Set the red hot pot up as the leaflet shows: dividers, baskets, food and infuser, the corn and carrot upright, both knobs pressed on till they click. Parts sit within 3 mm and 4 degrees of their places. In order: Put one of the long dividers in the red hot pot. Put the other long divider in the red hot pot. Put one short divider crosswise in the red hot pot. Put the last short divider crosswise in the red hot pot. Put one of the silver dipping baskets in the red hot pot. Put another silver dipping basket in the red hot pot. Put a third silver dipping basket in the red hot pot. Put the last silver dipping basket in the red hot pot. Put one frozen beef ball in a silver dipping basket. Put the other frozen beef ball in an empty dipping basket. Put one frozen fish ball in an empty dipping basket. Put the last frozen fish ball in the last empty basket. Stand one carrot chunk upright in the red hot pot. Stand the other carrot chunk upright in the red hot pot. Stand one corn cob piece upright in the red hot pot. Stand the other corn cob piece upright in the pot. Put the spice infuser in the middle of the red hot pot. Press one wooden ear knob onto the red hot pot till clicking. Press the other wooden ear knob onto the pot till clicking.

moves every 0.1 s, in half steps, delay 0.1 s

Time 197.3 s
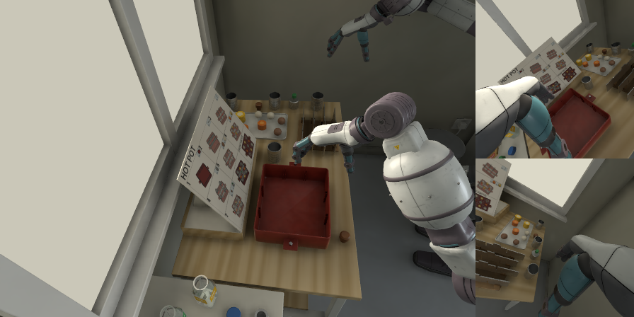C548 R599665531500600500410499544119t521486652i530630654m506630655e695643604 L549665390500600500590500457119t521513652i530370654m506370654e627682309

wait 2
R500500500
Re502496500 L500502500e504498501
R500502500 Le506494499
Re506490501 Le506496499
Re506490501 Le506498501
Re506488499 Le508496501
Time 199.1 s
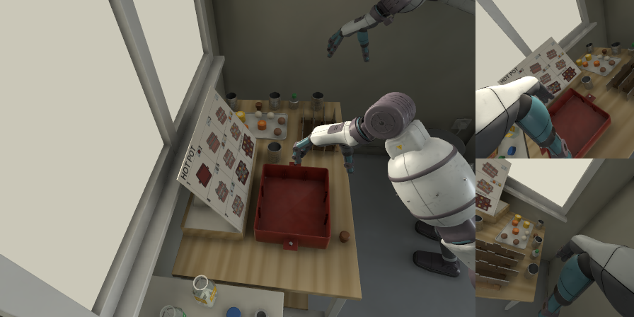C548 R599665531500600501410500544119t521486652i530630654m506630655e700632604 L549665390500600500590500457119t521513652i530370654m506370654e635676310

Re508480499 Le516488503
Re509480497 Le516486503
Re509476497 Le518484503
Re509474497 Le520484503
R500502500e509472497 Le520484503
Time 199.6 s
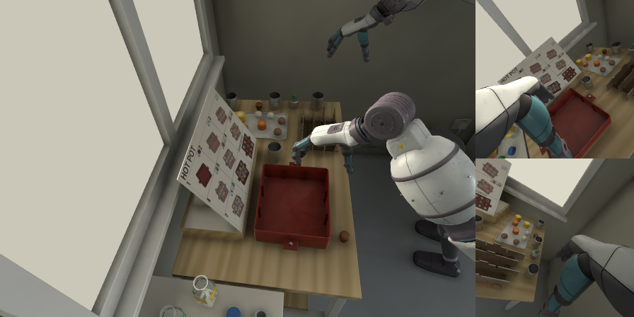C548 R599665531500600500410499544119t521486652i530630654m506630655e702626603 L549665390500600500590500457119t521513652i530370654m506370654e639673310

Re509472497 Le520482503
Re509472495 Le520482503
Re509472495 Le519482505
Re509470495 L502500500e519480505
Re509468493 Le519480505
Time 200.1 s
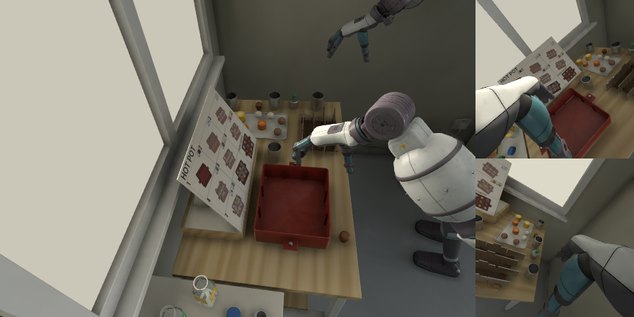C548 R599665531500600501410499544119t521486652i530630654m506630655e704619602 L549665390500600500590500457119t521513652i530370654m506370654e644668311

R500498498e509468493 Le521478506
R502500498e512466492 Le521476506
Re512466492 L500498500e519478505
Re509472493 Le515482505
R500500500e507480495 Le511486504
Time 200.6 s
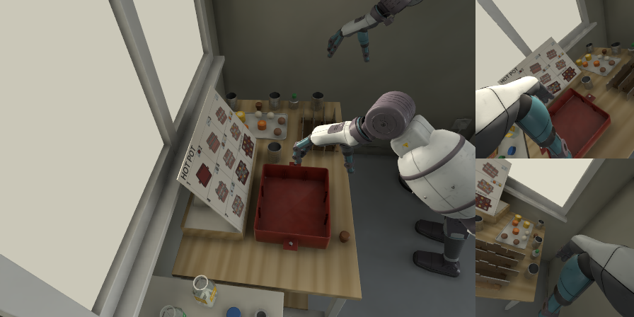C548 R599665531500600501410500544119t521486652i530630654m506630655e706610600 L549665390500600500590500457119t521513652i530370654m506370654e649663313

Re507482495 Le510488504
R500496502 L500498500
Re505488497 L500496500e506492503
R502498500 L500496500e504494501
hold
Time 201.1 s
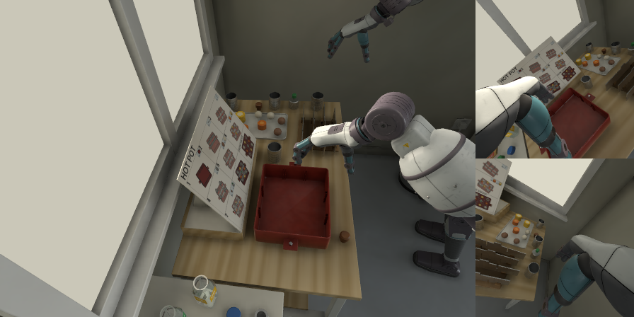C548 R599665531500600500410500544119t521486652i530630654m506630655e708607599 L549665390500600500590500457119t521513652i530370654m506370654e652660314

L502502500
hold
hold
hold
R500498500
B503502503
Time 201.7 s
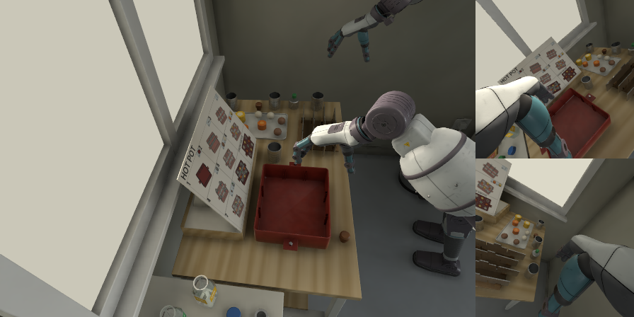C548 R599665531500600500410499544119t521486652i530630654m506630655e708606599 L549665390500600500590500457119t521513652i530370654m506370654e652659314

B511508511
B522516521
B532524531
B540530539
B545534544
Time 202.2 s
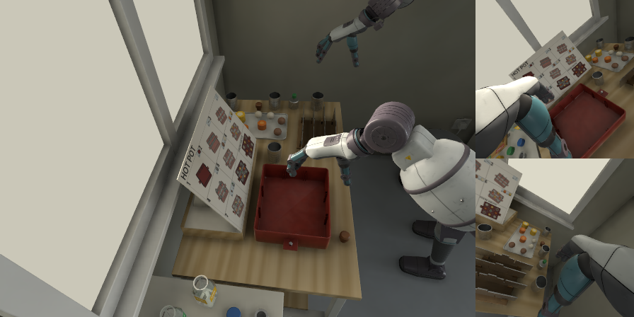C548 R582665519499600500407499538119t521486652i530630654m506630655e690606595 L541664375499600500593501463119t521513652i530370654m506370654e649659307

B547536547
B546535546
B542532542
B536527536
B528521528
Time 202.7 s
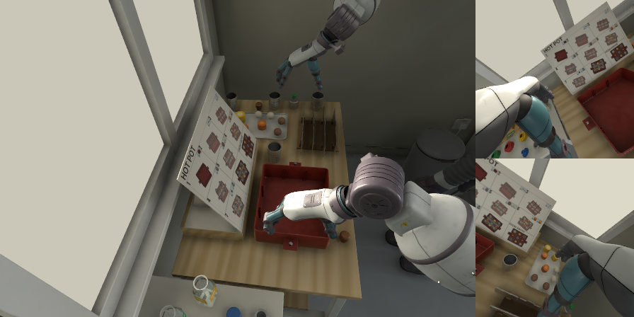C548 R541665484500600501403500522119t521486652i530630654m506630655e636606577 L524665335500600500598500478119t521514652i530370654m506370654e643659286

B518513518
hold
hold
hold
hold
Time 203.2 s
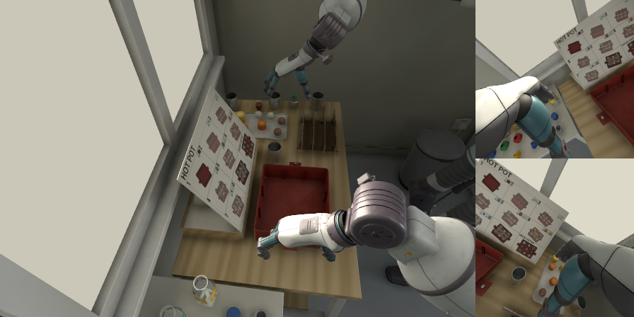C548 R532665474500600501402500518119t521486652i530630654m506630655e618606568 L522665324500600500598500483119t521514652i530370654m506370654e642660279

hold
hold
hold
hold
hold
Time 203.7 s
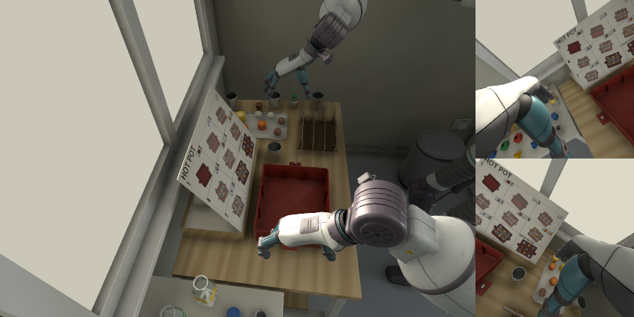C548 R532665474500600500402500518119t521486652i530630654m506630655e619606568 L521665324500600500598500483119t521513652i530370654m506370654e642659279

hold
R502500502 L499502504
R511496516 L502506523t500497501i500503501m500504500
R526492537 L508508546t500493501i500507501m500507500
R544492564500494500500 L514510571t500490501i500510501m500510500
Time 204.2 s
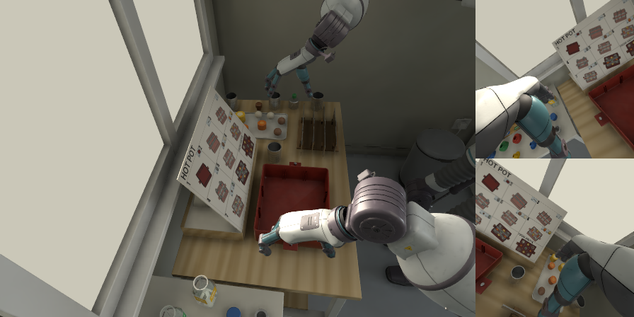C548 R534664476499600501402499518119t521486652i530630654m506630655e620605570 L522666327500600500598500483119t521512652i530372654m506372654e641660279

R559494581500490500500e594488567 L518514588500500502500t500490500i500510500m500510500
R564498590498486500500e610484569 L518516596t500490500i500509500m500511500
R564498590498484500500e621484567 L518516596t500490500i500509500m500511500
R564500590500486500500e624488559 L519520594t500490500i500510500m500511500
R564498590500488500500e624486549 L517518594t500489500i500510500m500510500
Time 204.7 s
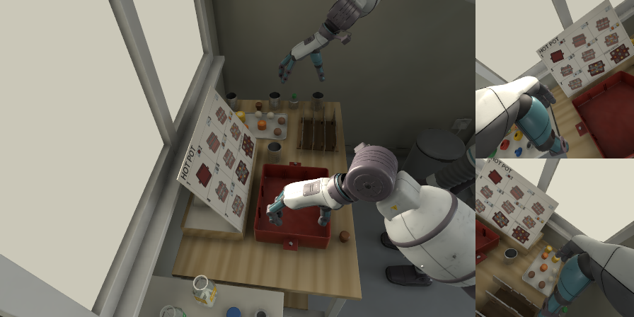C548 R549663497499600500400499507119t521486652i530630654m506630655e644603585 L526670351499600500599501483085t522495653i530389655m506390654e637666286

R564502590500488498500e623484541 L517518594502502502500t500489500i500510500m500510500
R564504590498486498500 L517516594t500490500i500510500m500510500
R562510588498484500500 L517516594t500490500i500511500m500511500
R563520586498484500500 L517518594500500500500t500491500i500511500m500511500
R557536581500488500500 L517518594t500491500i500511500m500511500
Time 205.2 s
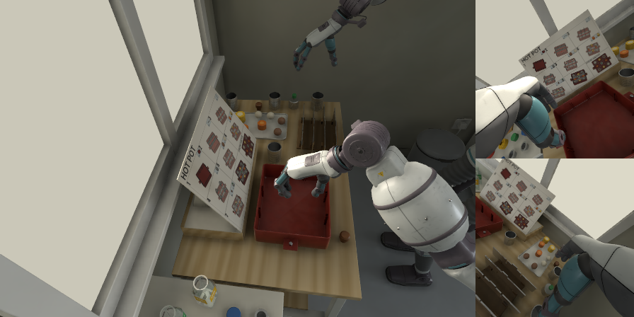C548 R566665520499600500400499494119t521486652i530630654m506630655e678599595 L531674375498600501598502482052t522479653i530407655m506407655e630674297

R551552571 L517518594t500491500i500510500m500511500
R533560546 L517518594500500502500t500490500i500511500m500511500
R516554523 L517518592t500490500i500507500m500507500
R505534507 L515518592t500490500i500507500m500505500
L515518594t500498499i500505499m500502499
